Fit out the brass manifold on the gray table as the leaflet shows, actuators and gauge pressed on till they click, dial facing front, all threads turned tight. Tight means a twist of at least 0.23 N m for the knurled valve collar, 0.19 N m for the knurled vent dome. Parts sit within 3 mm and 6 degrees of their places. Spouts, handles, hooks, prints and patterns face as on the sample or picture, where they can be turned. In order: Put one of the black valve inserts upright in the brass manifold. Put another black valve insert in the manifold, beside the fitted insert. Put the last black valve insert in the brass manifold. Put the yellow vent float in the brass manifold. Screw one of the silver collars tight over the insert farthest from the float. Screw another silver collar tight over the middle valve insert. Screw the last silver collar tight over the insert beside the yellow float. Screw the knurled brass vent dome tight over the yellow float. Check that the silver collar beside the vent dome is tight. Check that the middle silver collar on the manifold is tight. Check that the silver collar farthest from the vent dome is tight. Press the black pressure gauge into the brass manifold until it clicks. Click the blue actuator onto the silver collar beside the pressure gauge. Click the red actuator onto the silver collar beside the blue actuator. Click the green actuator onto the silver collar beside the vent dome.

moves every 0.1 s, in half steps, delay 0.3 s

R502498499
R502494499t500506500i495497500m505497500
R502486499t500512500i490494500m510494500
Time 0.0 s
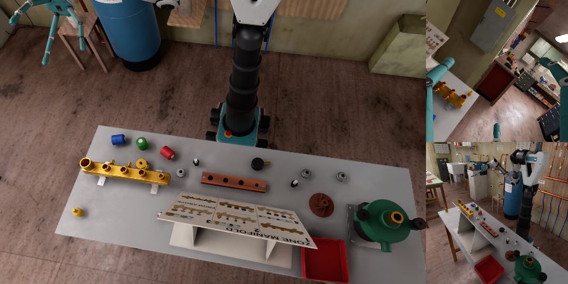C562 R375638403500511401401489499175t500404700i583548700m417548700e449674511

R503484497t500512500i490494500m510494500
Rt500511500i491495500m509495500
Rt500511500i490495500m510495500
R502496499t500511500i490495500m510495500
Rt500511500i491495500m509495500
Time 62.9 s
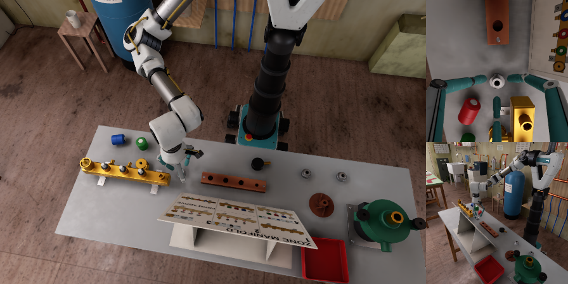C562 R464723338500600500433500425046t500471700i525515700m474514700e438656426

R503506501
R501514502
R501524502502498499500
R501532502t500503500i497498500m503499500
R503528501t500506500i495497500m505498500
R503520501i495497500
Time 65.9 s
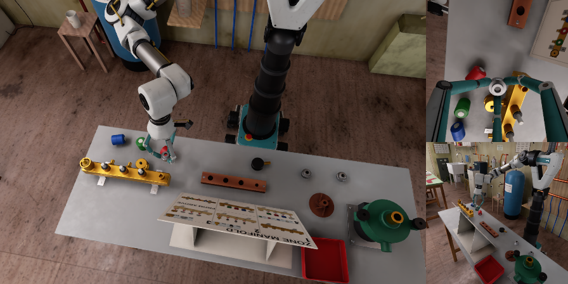C562 R452707346492599486460484410027t500482699i517510699m482511699e426643441

R443472443517464494500
R451490447517468494500
R465506457515474493500
R477516470511482494500
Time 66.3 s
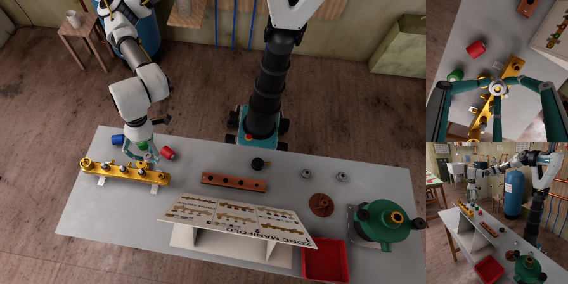C562 R440698339495600492483491402027t500482699i517510699m482511699e423637436

R488520483506490498500
R496516493
hold
Rt500516495i476487490m523486491
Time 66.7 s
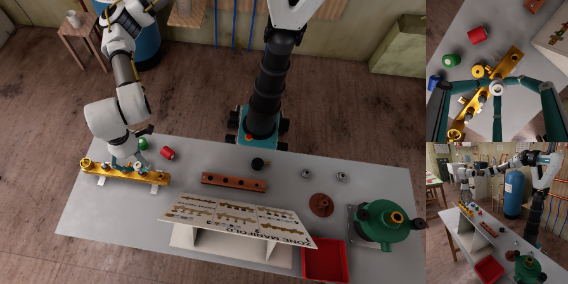C562 R433700332500600501498501400027t500482699i517510699m482511699e428637424

hold
hold
hold
R503496501500454500500
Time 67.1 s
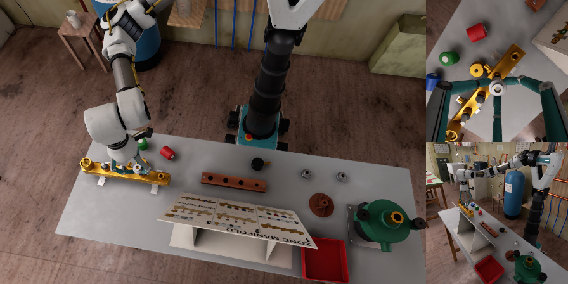C562 R433702332500600500499500400027t500482699i517510699m482511699e428638423

R503496501500408500500
R503496501500374500500
R503496503500368500500
R503498503500366500500
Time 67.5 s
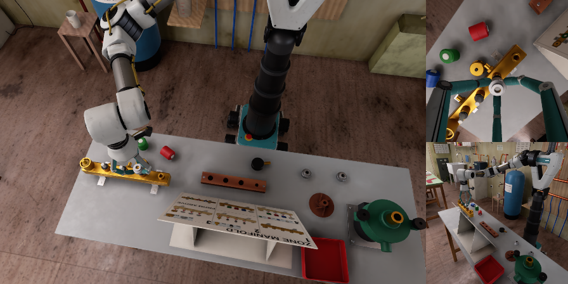C562 R433702332500600500521500402027t500482699i517511699m482511699e427637423

R503496501500364500500
R503496501500364500500
R503496501500364500500
R503496501500364500500
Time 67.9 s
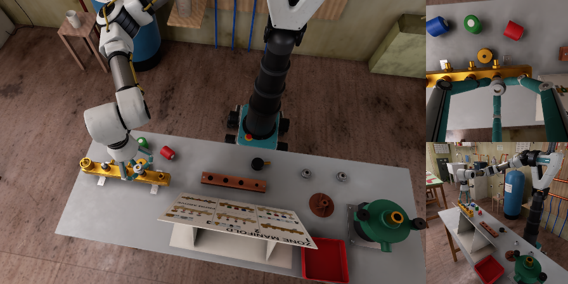C562 R433702332500600500579500439027t500482699i517511699m482511699e426635423

R503496503500364500500
R503496503500364500500
R503496501500366500500
R503498501500366500500i477486490m524487490
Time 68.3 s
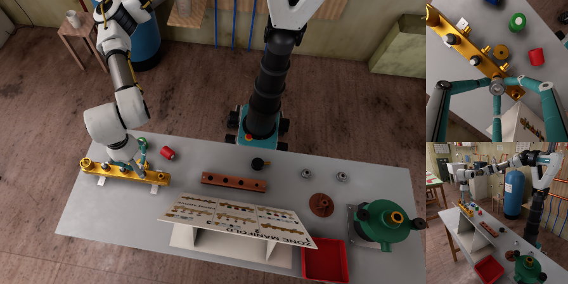C562 R433702332500600501599500517027t500482699i517511699m482511699e425632423

R503498501500364500500
R503496501500364500500e494482500
R503496503500372500500
R503500501500410500500
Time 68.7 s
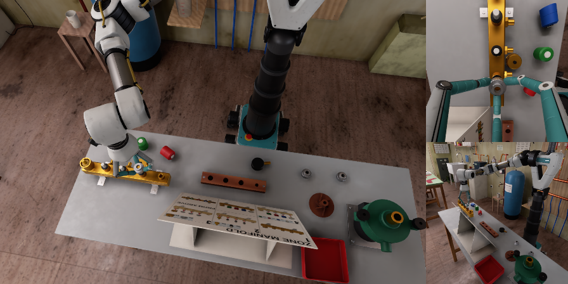C562 R433702332500600501556500583027t500482699i517510699m482511699e424630423

R503506501
R503514501497486499500
R503518501
R503520501
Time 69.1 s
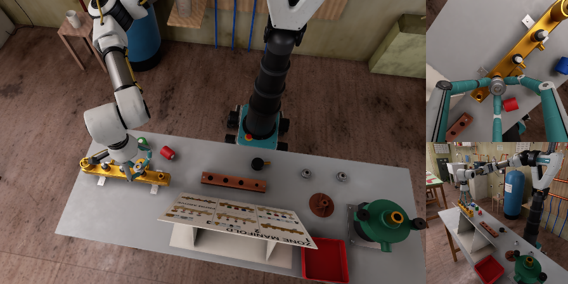C562 R433702332500600501491499600027t500481699i517510699m482511699e424627423

R503520501500500500500
R503522501
R503520501
R503518503
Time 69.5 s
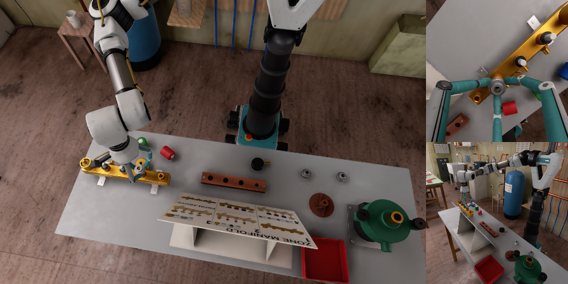C562 R433706332500600500488500599027t500481699i517510699m482511699e424628424

R503512503
hold
hold
R503498501
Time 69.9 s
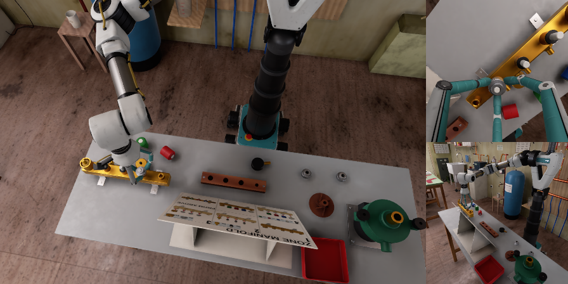C562 R433709332500600500488500599027t500481699i517510699m483511699e424629423

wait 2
R503498501500546500500
R503498501500592500500
R503498501500626500500
R503498503500634500500t500515495i475488490m522486491
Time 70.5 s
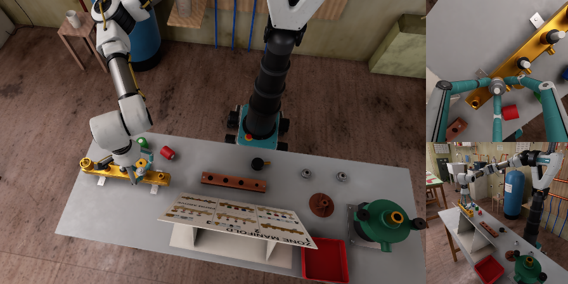C562 R433710332500600500488500599027t500481699i517510699m483511699e424630423

R503498503500636500500
R503498503500638500500
R503498501500638500500
R504498501502638499500e506512500
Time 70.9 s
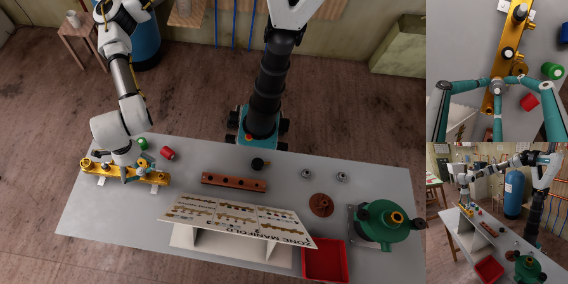C562 R433710332500600500549500587027t500481699i518510699m483511699e425632424

R504498501502636499500
R504498501500636500500
R503498501500638500500
R503496501500638500500
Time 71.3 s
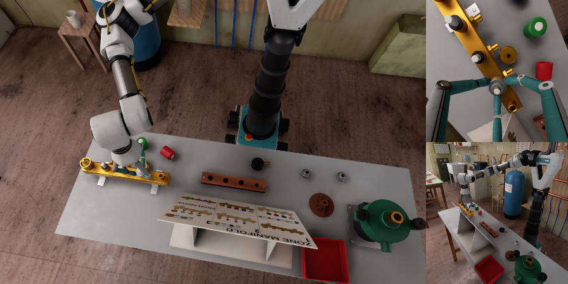C562 R433710332500600500597500523027t500481699i518510699m483511699e426635424

R503498501500638500500
R503496501500638500500
R503496501500638500500i475489490m521486491
R503496501500638500500
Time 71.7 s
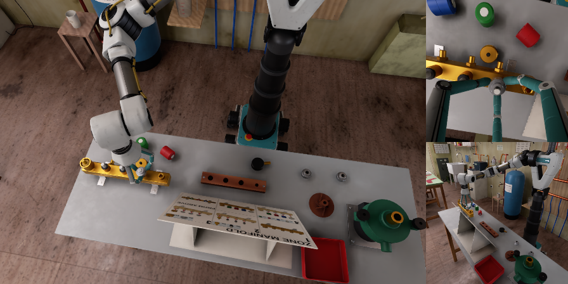C562 R433710332500600500583500444027t500481699i518509699m483511699e427637424

R503496501500636500500
R503496501500636500500e512520498
R503496501500636500500
R503496501500638500500
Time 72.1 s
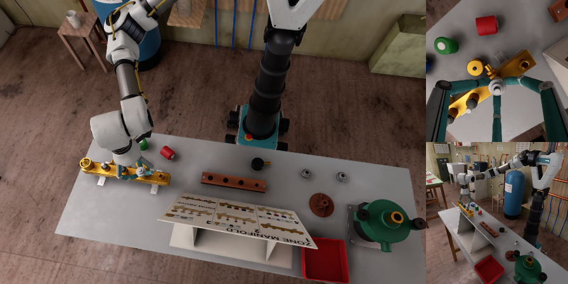C562 R433710332500600500515500401027t500481699i517510699m483510699e429642424

R503496501500638500500
R503496501500638500500t500517495m523488491
R503496501500638500500
R501496502500638500500
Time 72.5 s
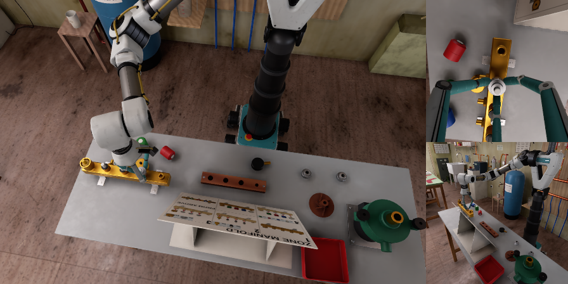C562 R433710332500600500438500422027t500481699i517510699m482510699e432646424

R501496502501636502500
R503496501501632502500e519522494
R503496501501606502500e504504499
R501496502500578500500
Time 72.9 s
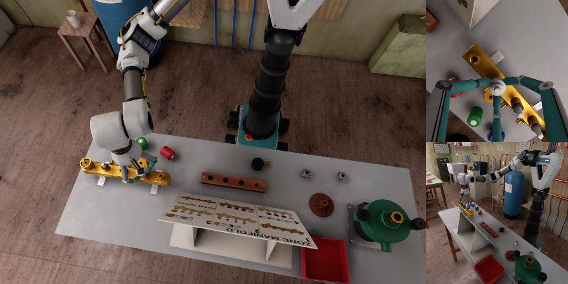C562 R433710332501600500400501494027t500481699i517510699m482510699e436652423

R501496502500556500500i476487490
R503496503500548500500
R503496503501544502500
R503496503500542500500t500512496i482491493m517490494
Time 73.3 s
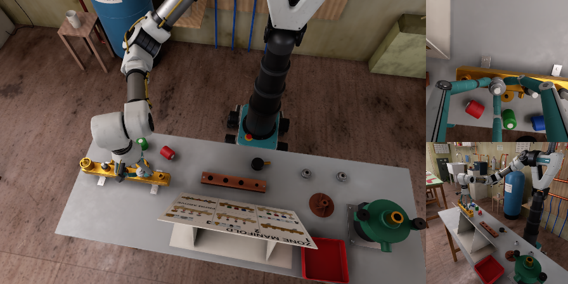C562 R433710332500600500418500557027t500481699i517510699m482510699e439655422

R503496501500532500500t500504499i493497498m506496498e506504498
R503496501500514500500t500499500i500501500m499500500
R503496501501464502500t500499500i501501500m499501500
R503496501499414503500t500498500i501501500m498501500
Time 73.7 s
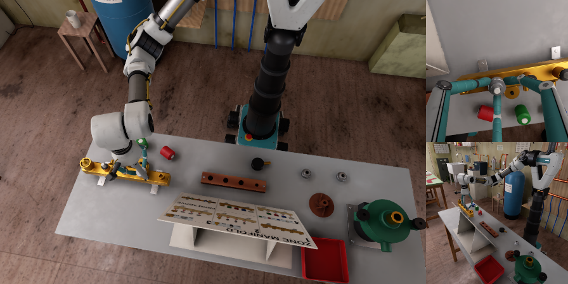C562 R433710332500600500440500580027t500481699i518510699m483511699e441657421

R503498503498378501500t500498500i501501500m498501500
R501498504500366500500t500495500i504502500m496502500
R503498503500362500500t500495500i504502500m496502500
R503496501500362500500m498502500e470460506
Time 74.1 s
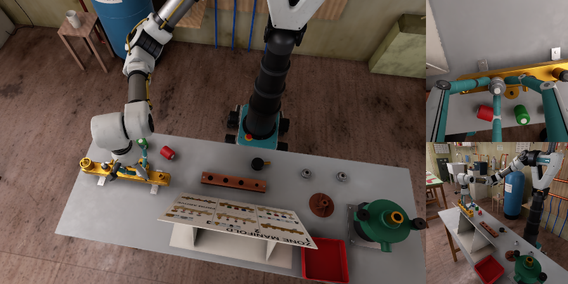C562 R433710332500600500428500569032t500478699i519511699m480511699e440655422

R503498501500362500500i502501500
R501496502500362500500
R503498501500362500500
R504496501499362498500m499500500
